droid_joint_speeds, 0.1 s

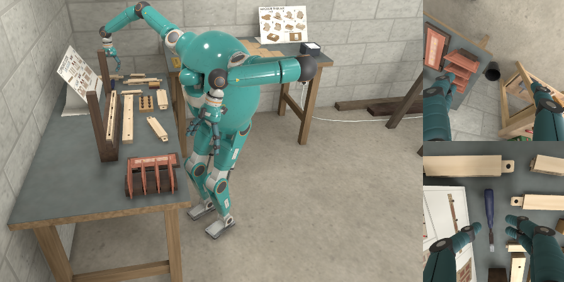R joints 63 116 -103 68 139 -57 156, 202 -762 879, 0 0 -100, -89 46 0, 41, tips 0 -30 145, 12 28 146, -12 28 146. L joints 87 114 -66 127 100 -71 -53, 395 391 1024, 28 -1 -96, 0 100 -1, 126, tips 0 75 145, 12 -74 147, -12 -74 147. Torso joints 454. Base. Camera 1011 1147 1703, -54 -62 -57, -76 65 1

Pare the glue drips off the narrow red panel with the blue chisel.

[-0.12, -0.20, -0.13, -0.10, 0.25, 0.24, -0.13, 0.67, 0.000, 0.000, 0.000, 0.000, 0.000, 0.000, 0.000, 0.000, 0.000, 0.00, 0.01, 0.00, 0.01, 0.00, 0.00, 0.00, 0.00, 0.000, 0.000, 0.000, 0.000, 0.000, 0.000, 0.000, 0.000, 0.000, 0.000, 0.000, 0.000, 0.00]
